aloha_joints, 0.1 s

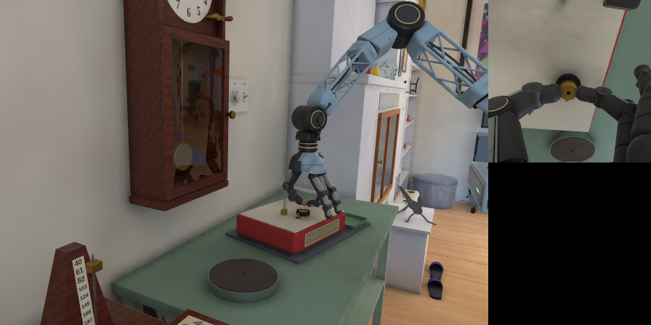R joints 17 45 46 110 135 -46 69, 645 193 864, -1 0 -100, -97 25 1, 18, tips 0 -23 157, 30 100 174, 0 18 160, -30 98 174. Torso joints 471. Camera 333 1314 1220, 42 -89 -19, -90 -43 2
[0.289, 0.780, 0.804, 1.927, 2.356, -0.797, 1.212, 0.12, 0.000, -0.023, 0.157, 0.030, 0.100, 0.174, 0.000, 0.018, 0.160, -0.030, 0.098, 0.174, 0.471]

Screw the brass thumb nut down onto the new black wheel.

[0.278, 0.782, 0.802, 1.923, 2.355, -0.786, 1.229, 0.02, 0.000, -0.019, 0.155, 0.030, 0.096, 0.176, 0.000, 0.009, 0.156, -0.030, 0.095, 0.176, 0.471]
